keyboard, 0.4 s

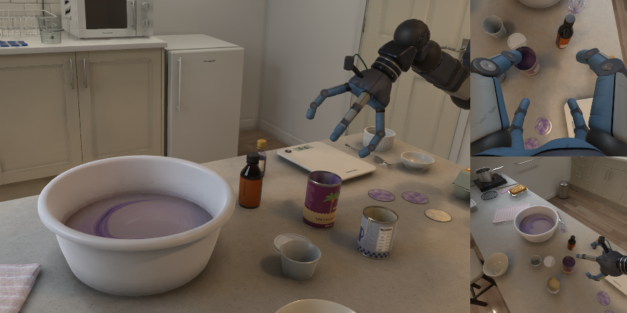R 237 327 953, -56 78 -27, 16 42 89, 116, tips 0 -66 147, 66 0 147, 0 66 147, -66 0 147. Base. Camera 1405, 2 38 92, 100 -6 0

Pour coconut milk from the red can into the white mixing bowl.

> d14 r7 s10 k7 q1 j10 x4 thumb 0 1 -1 index -6 0 1 middle 0 -6 1 ring 6 0 1
